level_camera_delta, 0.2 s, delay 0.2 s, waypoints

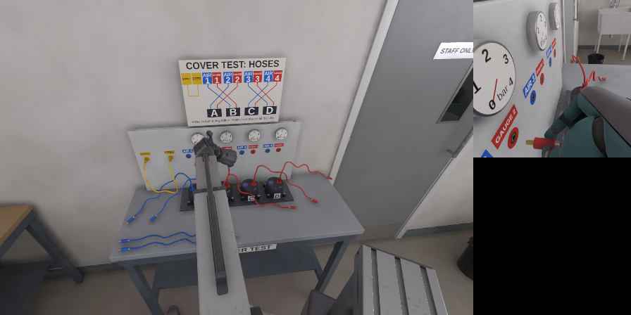R -46 619 869, -12 76 64, 99 12 4, 0, tips 11 39 121, 17 59 122, 7 33 70, -8 29 64, -17 29 64. Base. Head -64 35. Camera 1696, 0 58 82, 100 0 0

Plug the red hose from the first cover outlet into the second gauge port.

R500500501502505489500t510534481i506468484m500500500r500499499l502501500
